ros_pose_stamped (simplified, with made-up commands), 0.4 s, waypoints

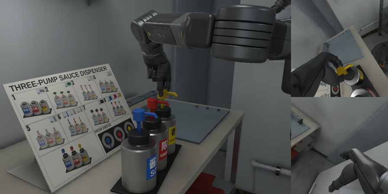R 629 -316 370, 0 0 -100, 83 56 0, 96, tips 15 -12 123, 21 106 124, 4 106 125, -13 107 122, -28 104 102. L 203 484 208, -4 0 -100, -78 62 3, 23, tips 15 -27 124, 24 -65 125, 6 -65 125, -9 -41 57, -21 -40 52. Base. Camera -547 831 421, 90 -35 -27, -36 -93 0
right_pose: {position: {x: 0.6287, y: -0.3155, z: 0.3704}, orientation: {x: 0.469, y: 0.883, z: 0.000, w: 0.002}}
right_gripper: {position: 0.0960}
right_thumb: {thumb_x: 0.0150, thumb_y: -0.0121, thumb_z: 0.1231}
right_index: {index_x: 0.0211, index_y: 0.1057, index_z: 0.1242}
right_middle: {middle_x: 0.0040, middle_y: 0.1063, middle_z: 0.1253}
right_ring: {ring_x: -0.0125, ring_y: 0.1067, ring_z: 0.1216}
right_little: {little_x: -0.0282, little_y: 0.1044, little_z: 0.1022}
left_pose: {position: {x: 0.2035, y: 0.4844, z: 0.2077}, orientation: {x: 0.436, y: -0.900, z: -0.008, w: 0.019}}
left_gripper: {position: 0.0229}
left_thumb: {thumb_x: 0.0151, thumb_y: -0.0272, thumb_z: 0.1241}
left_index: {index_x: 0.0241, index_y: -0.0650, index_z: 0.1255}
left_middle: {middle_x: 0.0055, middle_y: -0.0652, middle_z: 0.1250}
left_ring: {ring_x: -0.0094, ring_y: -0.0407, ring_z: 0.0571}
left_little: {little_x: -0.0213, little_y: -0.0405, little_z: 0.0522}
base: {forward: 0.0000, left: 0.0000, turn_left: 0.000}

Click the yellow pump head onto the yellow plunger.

right_pose: {position: {x: 0.6290, y: -0.3153, z: 0.3703}, orientation: {x: 0.469, y: 0.883, z: 0.000, w: 0.001}}
right_thumb: {thumb_x: 0.0149, thumb_y: -0.0120, thumb_z: 0.1231}
left_pose: {position: {x: 0.2045, y: 0.4835, z: 0.2077}, orientation: {x: 0.417, y: -0.908, z: -0.015, w: 0.028}}
left_gripper: {position: 0.0081}
left_thumb: {thumb_x: 0.0162, thumb_y: -0.0429, thumb_z: 0.1198}
left_index: {index_x: 0.0228, index_y: -0.0567, index_z: 0.1233}
left_middle: {middle_x: 0.0054, middle_y: -0.0569, middle_z: 0.1219}
left_ring: {ring_x: -0.0100, ring_y: -0.0433, ring_z: 0.0557}
left_little: {little_x: -0.0216, little_y: -0.0422, little_z: 0.0506}
base: {forward: 0.0001, left: 0.0001, turn_left: 0.000}
